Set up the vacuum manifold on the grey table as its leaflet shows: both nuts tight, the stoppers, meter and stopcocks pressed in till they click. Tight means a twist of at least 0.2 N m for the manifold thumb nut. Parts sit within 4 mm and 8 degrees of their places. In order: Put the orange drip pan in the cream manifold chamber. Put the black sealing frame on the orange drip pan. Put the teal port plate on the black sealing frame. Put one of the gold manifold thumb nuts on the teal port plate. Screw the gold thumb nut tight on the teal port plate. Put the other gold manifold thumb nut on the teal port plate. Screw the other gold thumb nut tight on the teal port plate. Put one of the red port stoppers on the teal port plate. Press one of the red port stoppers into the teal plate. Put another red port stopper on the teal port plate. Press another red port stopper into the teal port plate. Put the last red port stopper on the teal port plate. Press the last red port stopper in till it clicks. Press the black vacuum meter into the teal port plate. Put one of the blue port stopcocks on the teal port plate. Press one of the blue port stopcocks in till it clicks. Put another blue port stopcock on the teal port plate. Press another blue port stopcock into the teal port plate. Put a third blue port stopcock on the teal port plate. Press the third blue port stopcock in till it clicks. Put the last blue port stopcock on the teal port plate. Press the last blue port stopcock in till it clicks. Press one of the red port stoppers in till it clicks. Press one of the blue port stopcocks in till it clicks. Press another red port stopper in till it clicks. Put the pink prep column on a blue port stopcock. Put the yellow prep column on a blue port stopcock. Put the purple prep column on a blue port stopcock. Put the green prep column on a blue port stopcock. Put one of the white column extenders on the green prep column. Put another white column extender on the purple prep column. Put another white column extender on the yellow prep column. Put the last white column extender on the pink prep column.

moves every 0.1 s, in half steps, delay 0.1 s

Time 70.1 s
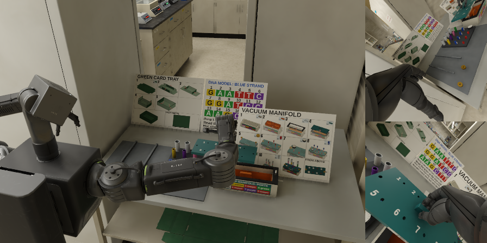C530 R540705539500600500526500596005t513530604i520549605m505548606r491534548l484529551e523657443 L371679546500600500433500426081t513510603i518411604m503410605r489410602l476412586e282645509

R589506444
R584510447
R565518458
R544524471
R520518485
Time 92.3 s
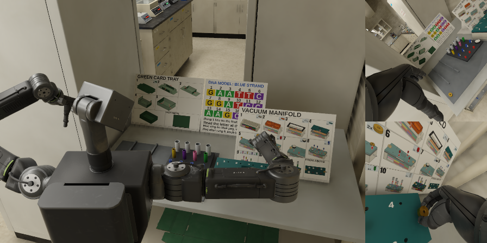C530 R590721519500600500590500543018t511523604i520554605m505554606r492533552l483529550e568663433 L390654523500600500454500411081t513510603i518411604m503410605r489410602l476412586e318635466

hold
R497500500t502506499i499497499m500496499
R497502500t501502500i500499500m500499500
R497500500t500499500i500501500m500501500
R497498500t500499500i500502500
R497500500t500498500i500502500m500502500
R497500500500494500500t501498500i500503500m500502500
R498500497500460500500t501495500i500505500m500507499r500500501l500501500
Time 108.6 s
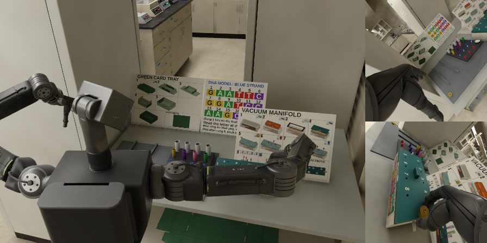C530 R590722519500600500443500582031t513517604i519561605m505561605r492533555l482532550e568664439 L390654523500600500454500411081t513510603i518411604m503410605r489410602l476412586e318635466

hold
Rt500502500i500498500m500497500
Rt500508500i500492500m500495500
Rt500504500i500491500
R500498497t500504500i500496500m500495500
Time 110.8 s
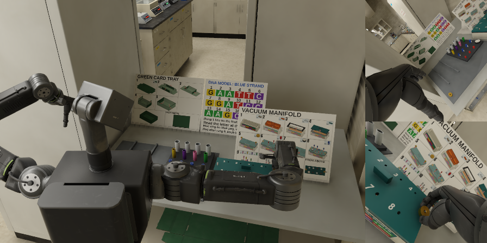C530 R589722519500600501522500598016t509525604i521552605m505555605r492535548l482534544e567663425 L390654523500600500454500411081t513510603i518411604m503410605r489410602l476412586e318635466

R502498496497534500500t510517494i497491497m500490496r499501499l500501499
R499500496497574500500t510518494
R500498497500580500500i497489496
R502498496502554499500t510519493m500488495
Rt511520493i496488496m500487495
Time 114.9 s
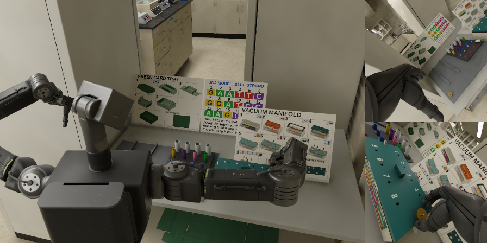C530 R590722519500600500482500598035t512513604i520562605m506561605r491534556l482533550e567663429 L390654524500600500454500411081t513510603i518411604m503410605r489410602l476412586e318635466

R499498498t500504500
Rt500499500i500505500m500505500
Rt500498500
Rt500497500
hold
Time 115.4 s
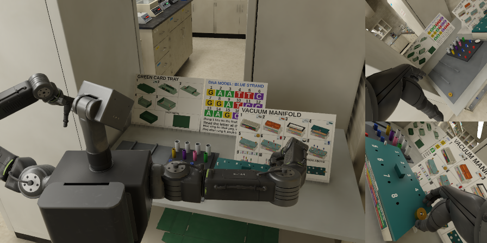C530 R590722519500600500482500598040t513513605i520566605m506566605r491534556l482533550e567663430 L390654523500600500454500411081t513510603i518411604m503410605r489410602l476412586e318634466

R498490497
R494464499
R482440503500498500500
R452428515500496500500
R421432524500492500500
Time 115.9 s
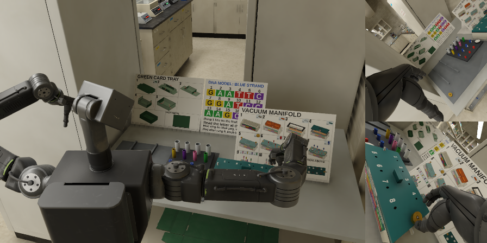C530 R588715519500600501481499598043t512512605i520567605m506567605r491534556l482533550e567663429 L390654523500600500454500411081t513510603i518411604m503410605r489410602l476412586e318634466

R395452532500490500500
R383472533500490500500
R377488535498490501500
R374496535498490501500
R374504535500488500500
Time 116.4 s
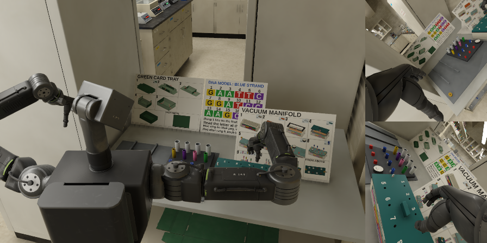C530 R567707526500600500475500597043t512512605i520567605m506567605r491534556l482533550e567662430 L390654523500600500454500411081t513510603i518411604m503410605r489410602l476412586e318634466

R375510532501488502500
R375512529501488502500
R374514528501488502500
R374514528501488502500
R373514526501490502500e492500573 Le501500502
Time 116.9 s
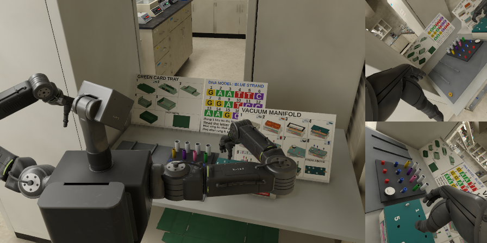C530 R539709534501600500467500594043t512512605i520567605m506567605r491534556l482533550e568662440 L390654523500600500454500411081t513510603i518411604m503410605r489410602l476412586e318634466

R375514525498490501500
R373512523500490500500
R374514521500488500500
R374516521501488502500
R373516519501488502500
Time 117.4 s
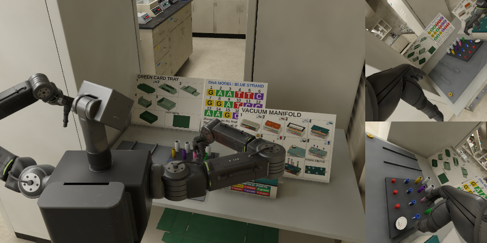C530 R508713541501600500458501591043t512512605i520567605m506567605r491534556l482533550e565662458 L390654523500600500454500411081t513510603i518411604m503410605r489410602l476412586e318634466

R374516518501488502500e457504596
R373514516501490502500e448500598
R373514513500490500500
R373514513500490500500
R374514511501488502500
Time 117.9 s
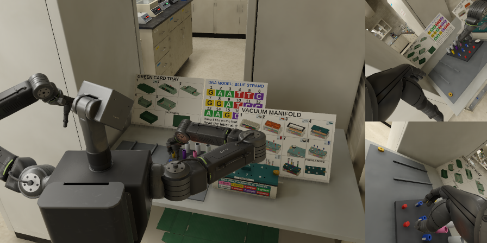C530 R480717545501600500451501587043t512512605i520567605m506567605r491534556l482533550e554663480 L390654523500600500454500411081t513510603i518411604m503410605r489410602l476412586e318635466

R374514511501488502500
R373514509501488502500
R372514507501488502500e406514574
R373516506501490502500e401510568
R374516503501490502500
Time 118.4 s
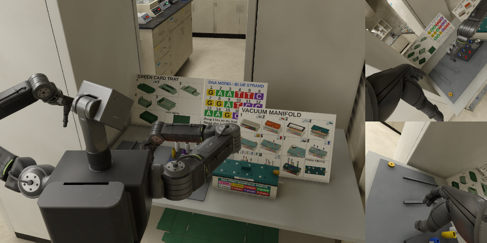C530 R451720548500600499443501582043t512512605i520567605m506567605r491534556l482533550e536667499 L390654524500600500454500411081t513510603i518411604m503410605r489410602l476412586e318634466

R375516502501490502500
R375514502501488502500
R374514501503488500500
R374516498503488500500e387516528
R374518498501490502500e384514521
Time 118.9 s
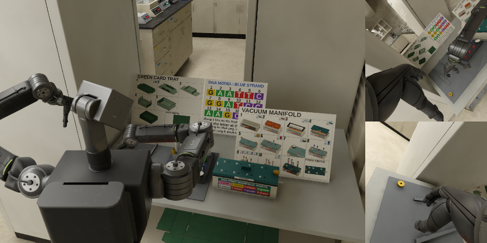C530 R422724548501600500436501577043t512512605i520567605m506567605r491534556l482533550e512670511 L390654524500600500454500411081t513510603i518411604m503410605r489410602l476412586e318634466

R376522497501490502500e382516512
R385526495501490502500
R408536496501492502500
R438542496501494502500e436550487
R469530498e465544489
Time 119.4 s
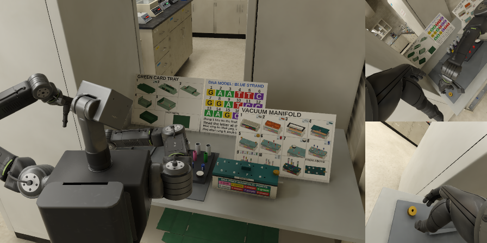C530 R396731548501600499431501572043t512512605i520567605m506567605r491534556l482533550e487674513 L389654523500600500454500411081t513510603i518411604m503410605r489410602l476412586e318634466

hold
hold
hold
hold
hold
hold
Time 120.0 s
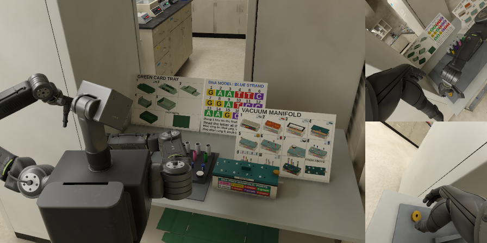C530 R393734548500600500430500571043t513512605i520567605m506567605r491534556l482533550e483680512 L390654523500600500454500411081t513510603i518411604m503410605r489410602l476412586e318634466

R506500498
hold
hold
hold
R502502499t500502500
R502520499t500506500i500495501m500496501e495524494
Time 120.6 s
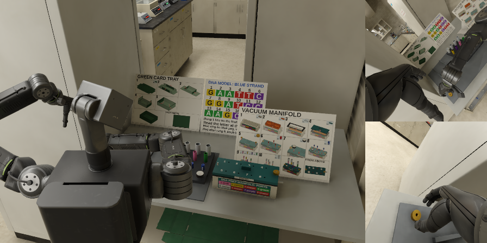C530 R394734548500600500430500571043t513512605i520567605m506567605r491534556l482533550e483680512 L390654523500600500454500411081t513510603i518411604m503410605r489410602l476412586e318634466

R504540499e496542488
R504546499t500505500i500495500m500495500e495544486
R503540498t500505500i500494500m500494500
R500524497t500504500i500493500m500494500
Rt500504500m500495500
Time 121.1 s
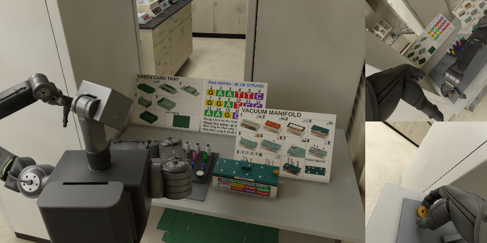C530 R394741548500600500430500571030t513518605i520561606m506561605r491534556l482533550e483686510 L390654524500600500454500411081t513510603i518411604m503410605r489410602l476412586e318634466

Rt500505500i500493500m500494500
Rt500505500i500493500m500494500
Rt500500499i500495500m500494500
Rt500504499i499497499m499498499
Rt501510497i499496498m499498498r500500498l500500499
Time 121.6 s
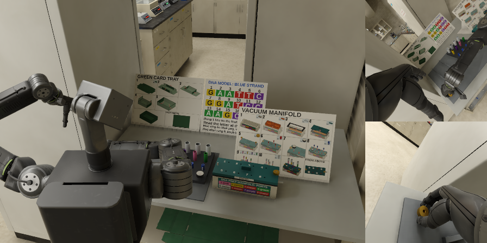C530 R394742548500600500430500571020t512520605i521553606m506553606r491534556l482533550e482687509 L390654523500600500454500411081t513510603i518411604m503410605r489410602l476412586e318634466

Rt502516496i499494498m499497498l501500498
Ri499494498m500496498r500500497
Rt501513497i499493498m500495498l501500498
Ri498492498r500500498l500500498
Rr500500498l501499500
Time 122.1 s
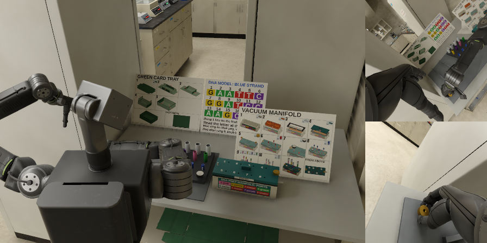C530 R394743548500600500430500571018t513523604i521554606m505554605r491534553l482533548e482687509 L390654523500600500454500411081t513510603i518411604m503410605r489410602l476412586e318634466

Ri499495499l501499500
hold
hold
Rl501499501
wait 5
R509482498
R520466497500498500500
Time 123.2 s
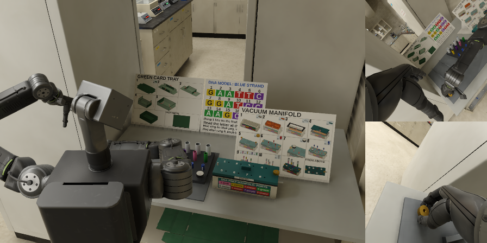C530 R394743548500600500430500571018t512523604i520554606m505554605r492534551l483531548e482687509 L390654523500600500454500411081t513510603i518411604m503410605r489410602l476412586e318634466

R552454494500494500500l500499501
R587452491500490500500
R617458487500488500500e620474501
R628462485500488500500l501499501e628472493
R631466486500486500500e626472482
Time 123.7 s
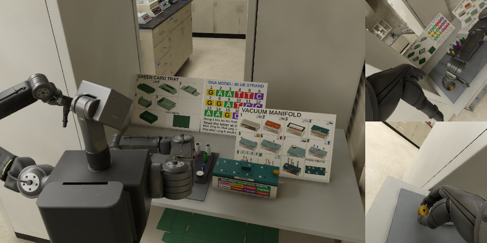C530 R404735547500600500427500569018t512523604i520554606m505554605r492534551l483530549e498683511 L389654524500600500454500411081t513510603i518411604m503410605r489410602l476412586e318634466

R631468486500486500500e623472472
R633470485499486498500e619470463
R633472485499486498500e615472453
R634472486499486498500e609472445
R634472486497486500500e603474437
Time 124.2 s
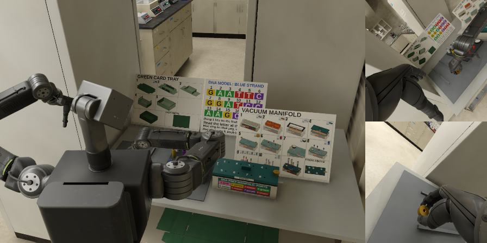C530 R436727544500600501420499560018t512523604i520554606m505554605r492534551l483530549e526677504 L390654523500600500454500411081t513510603i518411604m503410605r489410602l476412586e318635466

R634472486498486501500e600470430
R633472485500486500500
R633472485500486500500
R633472485499486498500
R632474487499486498500
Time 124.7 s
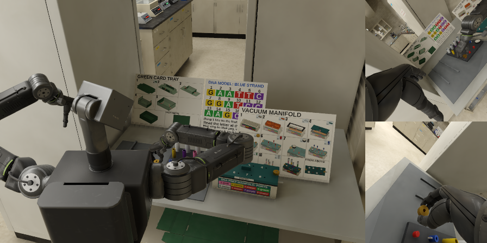C530 R466722541500600501414499551018t512523604i520554606m505554605r492534551l483530549e548671488 L390654523500600500454500411081t513510603i518411604m503410605r489410602l476412586e318635466

R632474487499486498500
R632474487499486498500
R634474486500486500500
R633474485500486500500
R633474485500486500500e524482445
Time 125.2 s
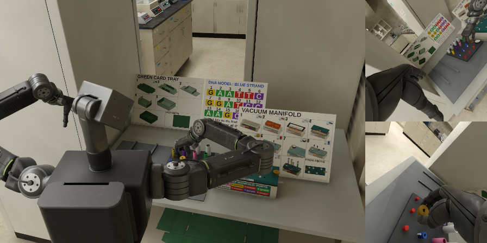C530 R495716538500600501409500542018t512524604i521555606m505553605r492534551l483530549e560668470 L390654523500600500454500411081t513510603i518411604m503410605r489410602l476412586e318635466

R634476486499486498500
R629482487499486498500
R611498488499488498500
R585512490500492500500
R550514493
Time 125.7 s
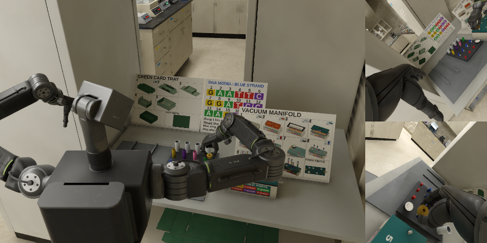C530 R524712536500600501405500532018t512524604i521555606m505553605r492534551l483530549e564666459 L390654523500600500454500411081t513510603i518411604m503410605r489410602l476412586e318635466

R522508496499498498500
hold
hold
hold
hold
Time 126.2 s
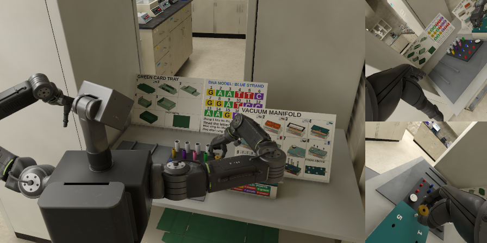C530 R530714535500600500405500530018t512524604i521555606m505553605r492534551l483530549e565666458 L390654523500600500454500411081t513510603i518411604m503410605r489410602l476412586e318635466

hold
R496498498
hold
R496498498
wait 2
R502506499497500502500
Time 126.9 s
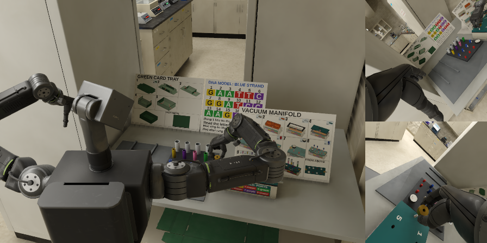C530 R530714535500600500405500530018t512524604i521555606m505553605r492534551l483530549e565666458 L390654523500600500454500411081t513510603i518411604m503410605r489410602l476412586e318635466

R506514501494500505500
R506518501
R503514500
R500510497
R498508497
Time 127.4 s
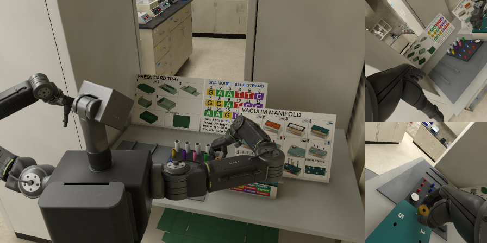C530 R531717535498600497405499530018t512524604i521555606m505553605r492534551l483530549e564667459 L390654524500600500454500411081t513510603i518411604m503410605r489410602l476412586e318635466

R499508498
R499506498
R499506498
R499506498
hold
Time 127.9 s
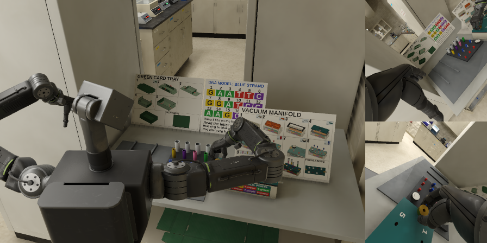C530 R531719535498600497405499530017t512524604i521555606m505553605r492534551l483530549e564668459 L390654523500600500454500411081t513510603i518411604m503410605r489410602l476412586e318635466

hold
hold
R499504496503500498500
R499508496506506495500
R499508496506538495500
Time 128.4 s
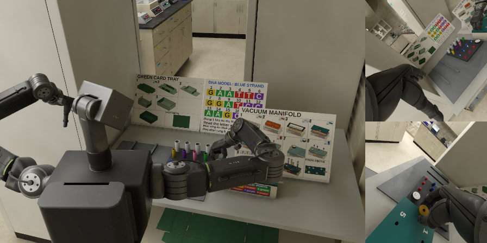C530 R531720535499600498405499530017t512524604i521555606m505553605r492534551l483530549e564668459 L390654523500600500454500411081t513510603i518411604m503410605r489410602l476412586e318635466

R500502497503576498500
R500498497500602500500
R499496496500610500500
R499498496500612500500
R498498497501612502500
